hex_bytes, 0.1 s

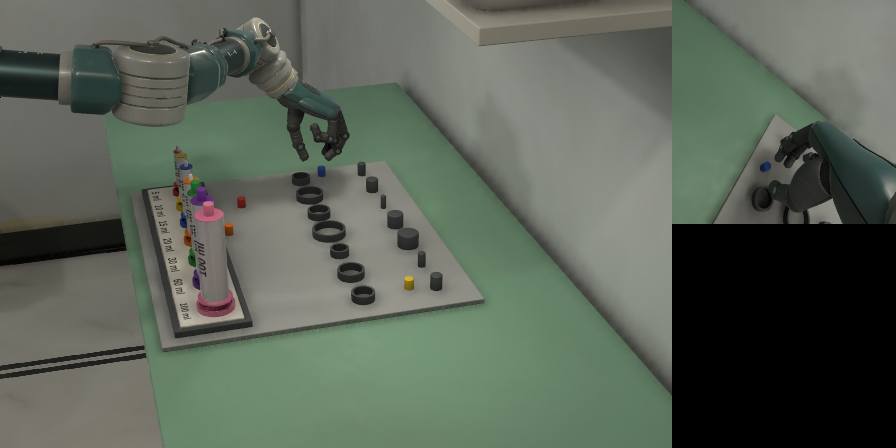R -48 747 1706, -1 100 0, 97 1 25, 24, tips 15 28 125, 24 66 126, 6 67 125, -10 40 66, -21 39 59. Camera 805, -1 46 89, 100 2 0

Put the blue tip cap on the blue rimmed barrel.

826822815800800800BFE800800800800800800800800800800800800800800800
